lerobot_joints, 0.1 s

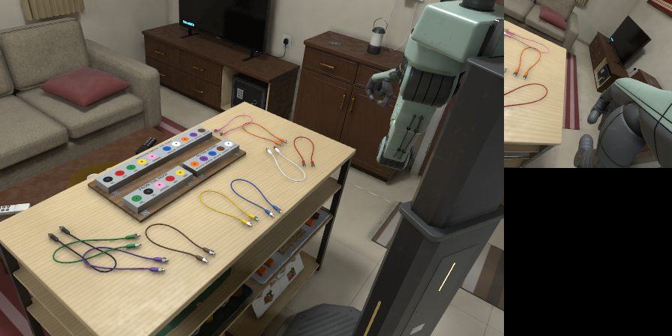R joints 46 28 118 29 -115 -27, 512 -305 266, 0 0 -100, 100 0 0, 11, tips 22 35 129, 24 78 131, 8 52 89, -13 48 80. Torso joints 665. Base. Camera -544 809 931, 71 -40 -58, -43 -90 9
{"j1.pos": 46.4, "j2.pos": 27.6, "j3.pos": 117.9, "j4.pos": 28.6, "j5.pos": -115.1, "j6.pos": -27.0, "grip.pos": 9, "thumb_x.pos": 22.4, "thumb_y.pos": 35.0, "thumb_z.pos": 128.6, "index_x.pos": 23.7, "index_y.pos": 77.5, "index_z.pos": 130.8, "middle_x.pos": 7.9, "middle_y.pos": 52.4, "middle_z.pos": 89.4, "ring_x.pos": -13.2, "ring_y.pos": 48.3, "ring_z.pos": 79.8, "t1.pos": 664.5, "forward.pos": 0.0, "left.pos": 0.0, "turn_left.pos": 0.0}

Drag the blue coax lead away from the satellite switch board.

{"j1.pos": 46.4, "j2.pos": 27.6, "j3.pos": 117.9, "j4.pos": 28.7, "j5.pos": -115.0, "j6.pos": -27.0, "grip.pos": 9, "thumb_x.pos": 22.2, "thumb_y.pos": 35.5, "thumb_z.pos": 129.1, "index_x.pos": 23.6, "index_y.pos": 77.7, "index_z.pos": 130.9, "middle_x.pos": 7.9, "middle_y.pos": 52.5, "middle_z.pos": 89.4, "ring_x.pos": -13.2, "ring_y.pos": 48.3, "ring_z.pos": 79.9, "t1.pos": 664.6, "forward.pos": 3.4, "left.pos": 0.2, "turn_left.pos": 5.6}
